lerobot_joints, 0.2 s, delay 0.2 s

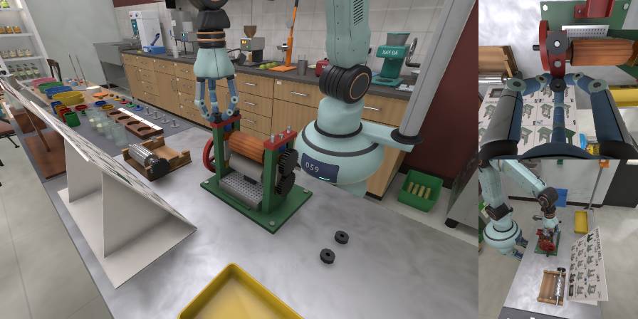R joints 19 5 102 4 64 -80, 403 -133 229, 0 1 -100, 51 86 0, 22, tips 0 -19 147, 16 10 146, -16 11 147. Torso joints 208. Base. Camera 751 278 424, -61 -59 -52, -69 72 -1
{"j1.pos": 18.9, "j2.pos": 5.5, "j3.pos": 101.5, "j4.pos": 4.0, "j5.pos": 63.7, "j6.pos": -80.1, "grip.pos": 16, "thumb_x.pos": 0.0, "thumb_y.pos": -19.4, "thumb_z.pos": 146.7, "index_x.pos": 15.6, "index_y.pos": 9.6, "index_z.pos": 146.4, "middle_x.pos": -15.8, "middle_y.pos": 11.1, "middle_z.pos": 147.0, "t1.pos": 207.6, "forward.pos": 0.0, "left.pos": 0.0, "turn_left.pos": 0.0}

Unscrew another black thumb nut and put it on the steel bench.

{"j1.pos": 19.0, "j2.pos": 5.7, "j3.pos": 101.3, "j4.pos": 3.7, "j5.pos": 63.9, "j6.pos": -135.5, "grip.pos": 5, "thumb_x.pos": 0.0, "thumb_y.pos": -14.2, "thumb_z.pos": 144.6, "index_x.pos": 9.5, "index_y.pos": 4.8, "index_z.pos": 143.4, "middle_x.pos": -9.9, "middle_y.pos": 6.3, "middle_z.pos": 144.1, "t1.pos": 207.6, "forward.pos": 0.0, "left.pos": -0.2, "turn_left.pos": 0.0}
